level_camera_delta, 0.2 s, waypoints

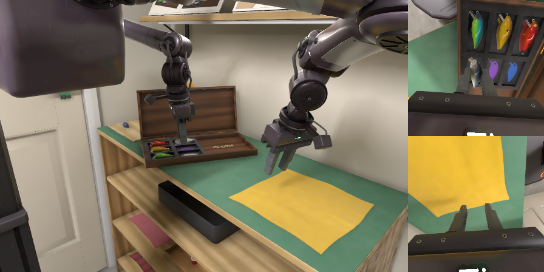R 177 312 606, -13 96 26, -89 0 -45, 34. L -65 333 836, 8 100 2, -28 0 96, 20. Base. Camera 1202, 0 36 93, 100 -1 0

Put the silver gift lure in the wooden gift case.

R500500500 L516516502500500500498 B500500500
